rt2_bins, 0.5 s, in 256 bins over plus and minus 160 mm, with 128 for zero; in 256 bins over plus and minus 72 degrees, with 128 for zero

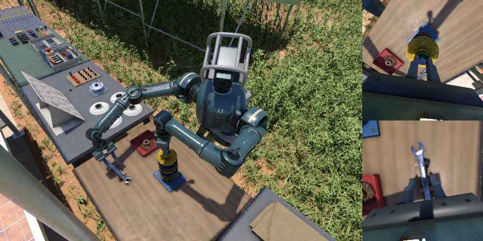R 606 -241 862, -5 37 -93, 99 13 0, 38. L 409 -5 1037, -1 -1 -100, 82 57 -1, 20. Base. Camera 748 479 1836, -47 -52 -72, -73 69 -2

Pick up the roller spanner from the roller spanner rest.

0 128 128 128 128 128 128 166 127 128 128 128 128 143 199 128 128 128
